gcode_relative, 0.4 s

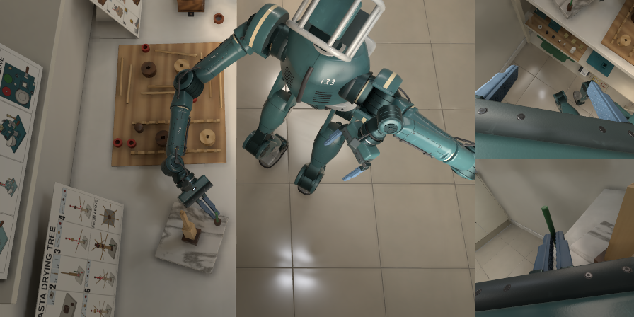R 615 -18 120, 18 92 -34, 98 -19 0, 6. L 313 218 338, 46 -27 -85, -52 -85 -1, 110. Base. Camera 882 251 1614, -29 -20 -94, -58 81 1

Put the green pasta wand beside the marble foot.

T1 G91 G1 X-0.1 Y0.1 Z-7.0 A0.0 B0.0 C0.0 S18.5
